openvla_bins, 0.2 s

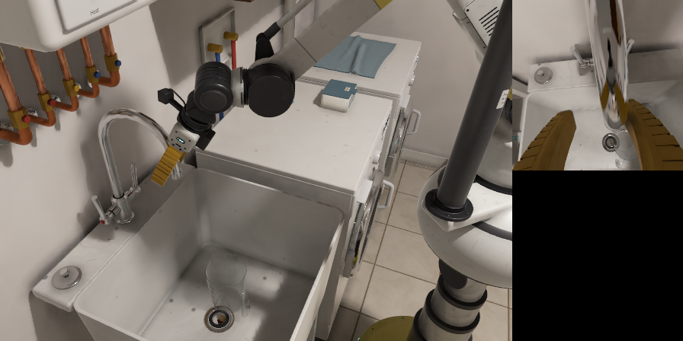R -199 -2 964, -47 58 67, 32 -59 74, 61. Camera 1142, 0 -78 -62

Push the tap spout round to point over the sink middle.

127 129 127 128 128 128 138
